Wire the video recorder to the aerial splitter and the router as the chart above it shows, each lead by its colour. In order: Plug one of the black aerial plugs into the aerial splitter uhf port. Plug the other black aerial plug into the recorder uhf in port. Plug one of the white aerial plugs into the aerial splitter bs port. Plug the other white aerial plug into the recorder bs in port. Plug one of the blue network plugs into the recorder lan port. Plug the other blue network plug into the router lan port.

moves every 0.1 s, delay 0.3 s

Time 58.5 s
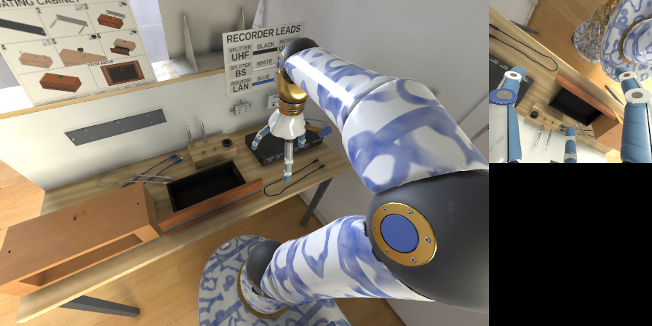C549 R526597344500600501417501444142t500418647i571541647m429541647e537534263

hold
R501500502500501499500t500506500i495497500m505497500
R504500504500502498500t500512500i490494500m510494500
R507500508501505497500t500511500i490494500m510494500
R511501512501507495500t500509499i491495499m509495499
R515503516501509493500t500506500i491495500m509495500
R516505519501509492500t500505500i490495500m510495500
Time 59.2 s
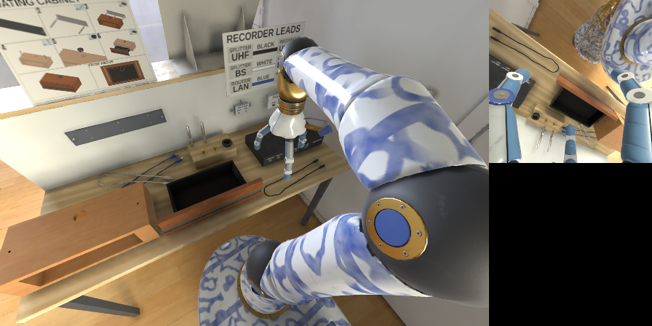C549 R527597345502600501416502446130t500427647i563536647m437537647e536534264

R517507521501509492500t500506500i490494500m510494500
R518510522501509492500t500507500i490494500m510494500
R519512523501509491500t500508500i490494500m510494500
R519514524501508491500t500508500i490494500m510494500
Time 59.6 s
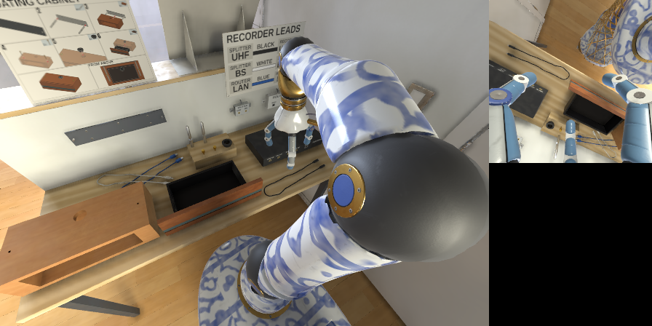C549 R534599353512599501410511457108t500435647i552530647m448530647e530532270

R519516525501507492500t500508500i490494500m510494500
R519517524501506492500t500508500i490494500m510494500
R519518524501505492500t500509500i489494500m511494500
R519520523501505492500t500510500i489494500m511494500
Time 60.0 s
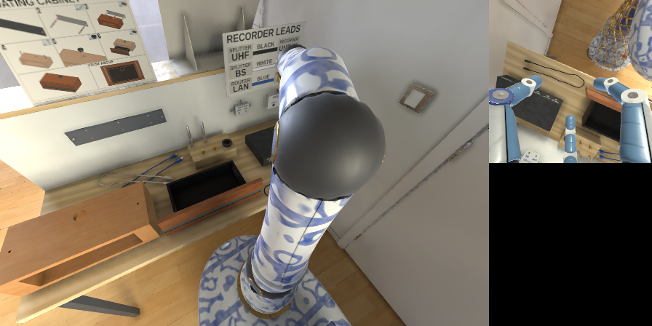C549 R542604363524597499408522469083t500445647i541523647m459523647e519531282

R518521523501503492500t500512500i489494500m511494500
R518522522502502493500t500512500i489494500m511494500
R517522522502501494500t500512500i489494500m511494500
R517523521502500494500t500513500i495497500m505497500
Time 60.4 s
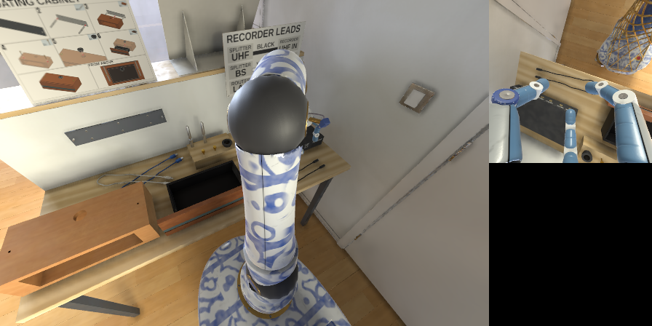C549 R551612373534594497408533477057t500456647i528516647m472516647e507534297

R516524521502499493500t500513500i496497500m504497500
R516524521502499494500i498499499m502499499
R516525520502498494500t500507497i487492494m513492494
R516525519503497495500t500503500i499499500m501499500
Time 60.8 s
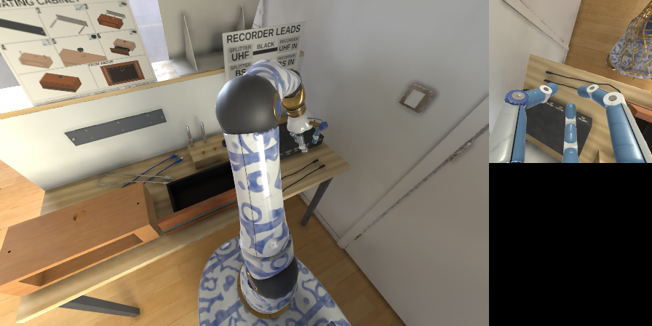C549 R558622382543590498412542478031t500472647i518511647m482511647e502540311

R515525518503496495500t500505498i495497498m505497498
R515526518503495495500t500511496i490494494m510494494
R514527518503495495500t500500501i502501501m498501501e495518521
R514528517504494495500t500497502i506504503m494504503
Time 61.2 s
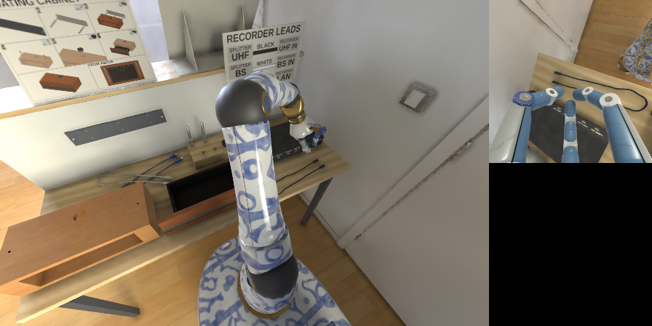C549 R566633391550587501416549477016t500480646i512507645m488507645e499547322

R514529516504494495500
R514529515504493495500i505503502
R514529514504492495500
R513530513505492496500
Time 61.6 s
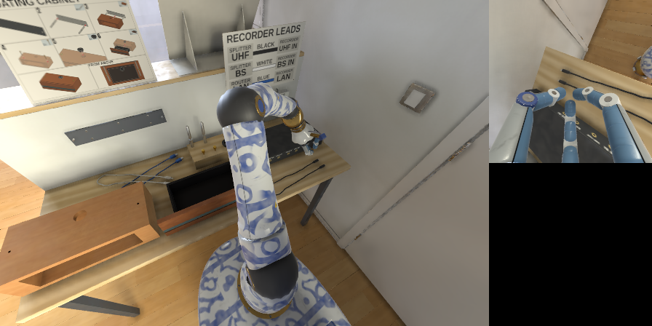C549 R572645399556582508422556473016t500482646i513507645m487507645e498554332

R513531512505491496500
R513531511505491496500
R511531510506491496500
R510530509506491496500
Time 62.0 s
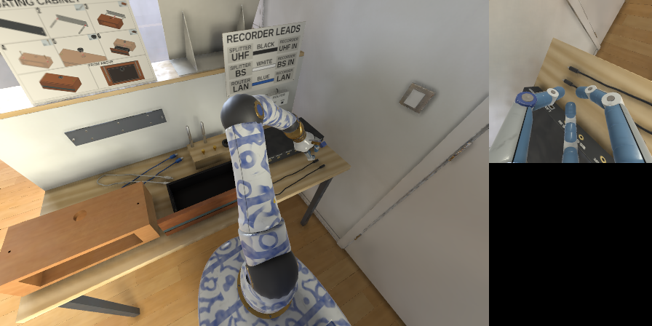C549 R578657405560578519429563468021t500481646i516509647m484509647e499562339

R508525506505492497500
R506518503503494498500
R503509501502496499500
hold
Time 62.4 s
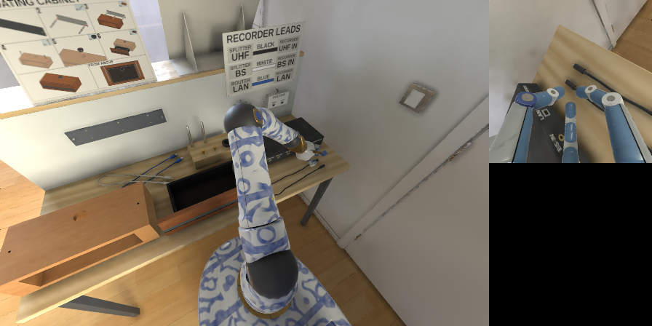C549 R583670410561572532437569464021t500481646i516509647m484509647e499572346

R500501500
hold
hold
hold
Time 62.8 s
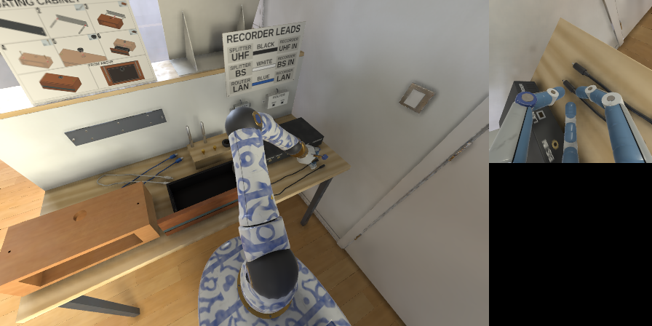C549 R584674411560571537440571463021t500481646i516509647m484509647e499576349

R500500501
R502502502
R503503503
R503503503500499500500
R503503503
R503503503
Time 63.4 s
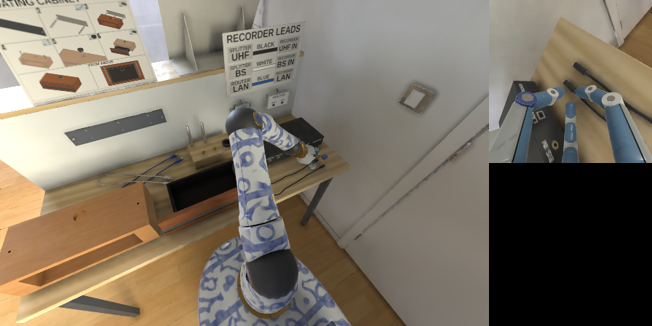C549 R585674411560571537440571463021t500481646i516509647m484509647e500576349

R503502503
R504502503501499500500
R504503503
R503503503
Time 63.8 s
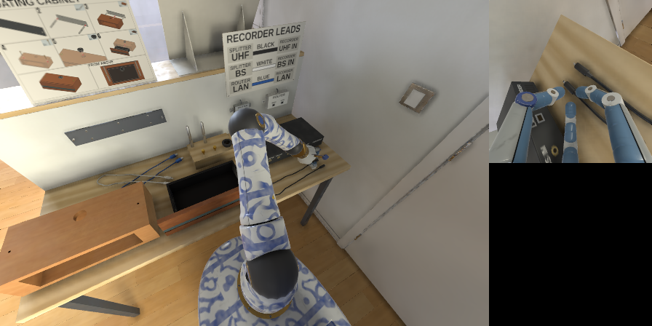C549 R586676413560571537440571463021t500481646i516509647m484509647e501578350

R502503502
R501504501
R501505501500499500500
R501505500
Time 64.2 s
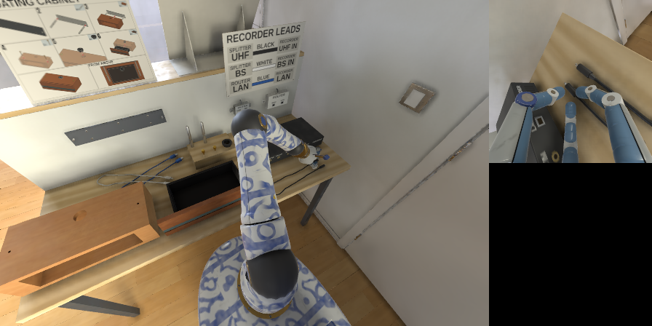C549 R588677414560571538440571463021t500481646i516509647m484509647e503579351

R500504500
R500504500
R500505500
R500506500
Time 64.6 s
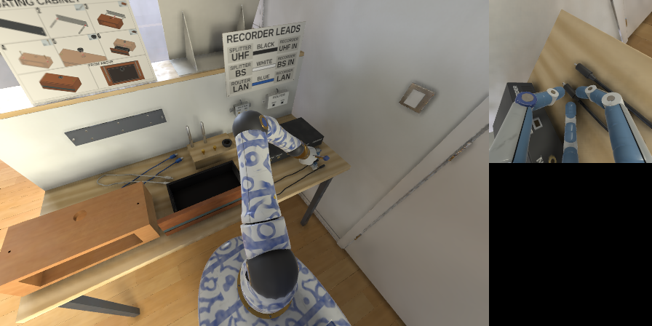C549 R588679414559571538440571462021t500481646i516509647m484509647e504581352

R500499500
Ri500503501m499503501
hold
Rm499501500
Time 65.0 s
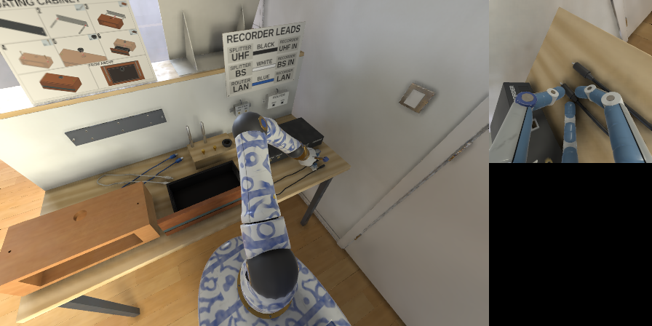C549 R588681414559570539441571462019t500481646i516507646m485507646e504582353

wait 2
Rt500502500i498499500m502499500
Rt500505500i496498500m504498500
R500500499i496497500
Rt500505500i495497500m504498500
Rt500505500i495497500m504497500
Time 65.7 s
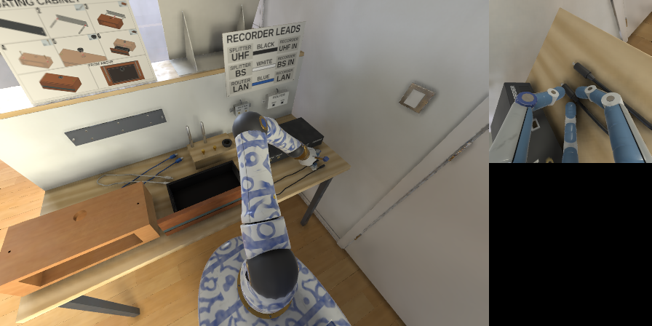C549 R588680414559571539440571462020t500482646i515509647m484509646e504582352

Rt500505500i495497500m504497500
Rt500505500i495497500m504497500
Rt500505500i499500499m501500500
Rt500505500
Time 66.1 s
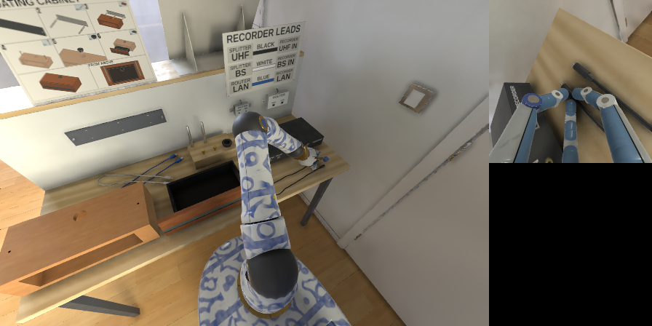C549 R588680414559571539440571462008t500488646i510506647m489506647e504582352

Rt500501499i495498498m504499498
Rt500504497i490495495m510495495
hold
Ri491495496
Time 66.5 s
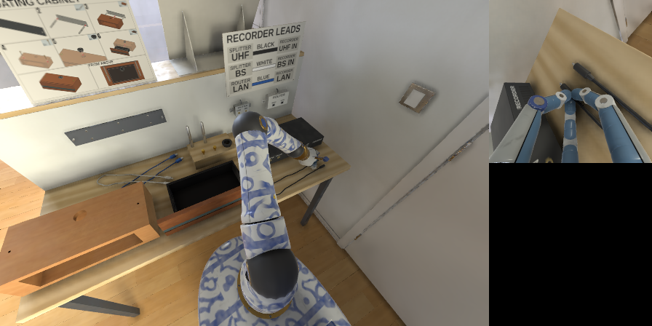C549 R588680414559571539441571462003t500494647i509505647m489506647e504582352

hold
Rt500505498i491495495m508496496
Rt500506497i490495494m509496495
Ri489494493m511495494
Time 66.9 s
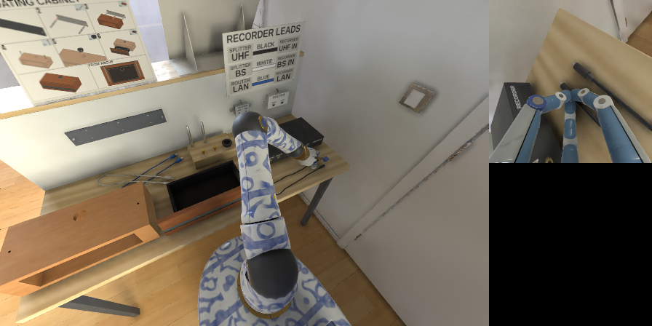C549 R588680414559571539440571462000t500493646i507503647m492504646e504582352

Rt500508496i487494493
Ri486493492m513494493
Rt500509495i485492491m514493492
Rt500510495i484492490m515493491
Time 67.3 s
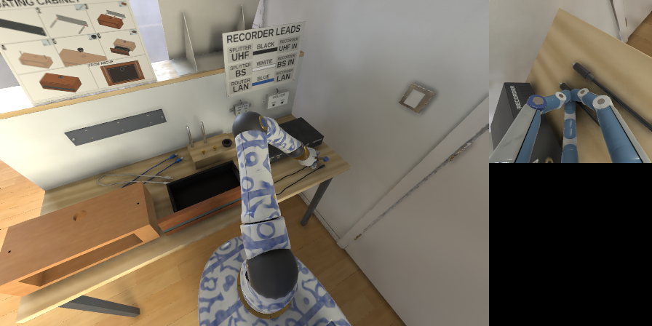C549 R588680414559571539440571462000t500493646i507503647m492503646e504582352

R500498500t500511494i483491489m516492490
R500496500t500512493i482491488m517492489
R500492500t500512493i481490487m518491488
R500489500t500513492i480489486m519491487
R500483500m519490487
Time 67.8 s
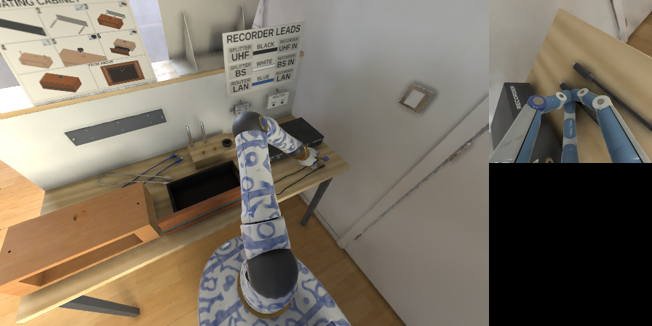C549 R588680414559571539440571462000t500494646i507503647m492503646e504581352

R500479500
R500481500
R500487500
hold
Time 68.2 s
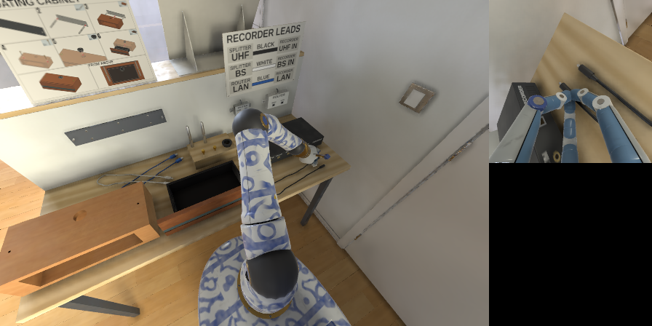C549 R588675414559571539441571462000t500494646i507503647m492503646e504577350

R500498500
hold
hold
R499496498501498499500t500520487i472485477m527486478
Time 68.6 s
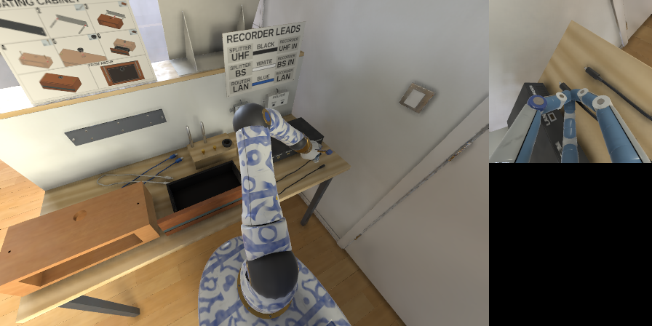C549 R588669414559571539440571462000t500494646i507503647m492503646e505573348

R497491496502495498500t500520486i471484475m528485477
R494485492504491496500t500521485i470484474m529485476
R491479489506488495500t500521485m529485475
R487475488507486494500t500522485i469483472m530484474
R485473488507485493500i468482471m531484473
